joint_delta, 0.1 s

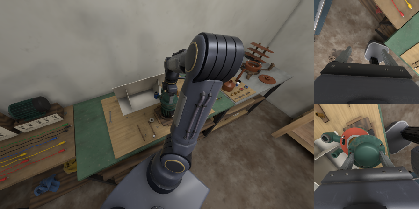R joints -26 7 -69 108 -9 57 89, 304 -454 259, -1 1 -100, -80 60 1, 74. L joints -33 32 -77 86 16 73 -26, 436 399 324, 0 -1 -100, 26 -96 1, 92. Torso joints 565. Base. Head -46 52. Camera 24 -55 792, 43 -45 -78, -72 -69 0

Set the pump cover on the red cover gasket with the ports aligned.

R582544488452571504505490 L500500500501500500500500 B500500500
